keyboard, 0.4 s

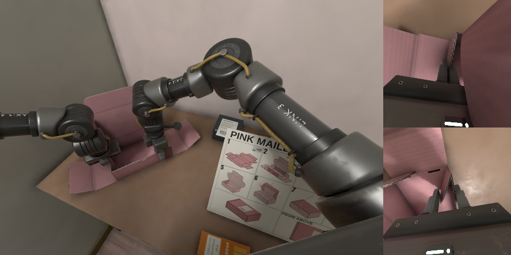R -132 544 386, -1 100 0, 51 0 -86, 36. L -337 562 367, -17 93 33, 88 0 47, 2. Base. Camera 593, 0 72 70, 100 0 0

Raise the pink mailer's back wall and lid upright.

R> d44 r52 w39 i2 q25 x33 L> x2
